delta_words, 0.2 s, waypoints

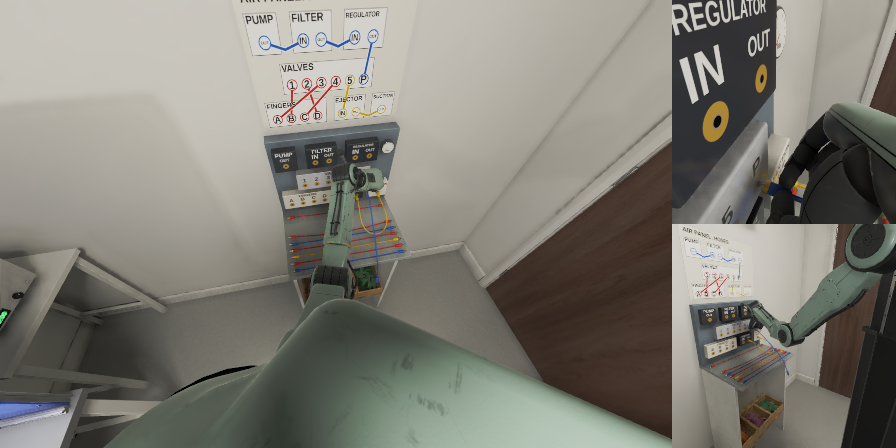R 119 657 727, -11 84 53, 97 -1 22, 0, tips 23 42 129, 25 66 131, 8 54 75, -14 52 68. Base. Head -65 52. Camera 1625, 0 79 62, 100 0 0

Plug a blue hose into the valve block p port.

R up 6 away 2 tipaway 0 open 1t502513493i503487492m500500500r500500500 B500500500 E501500
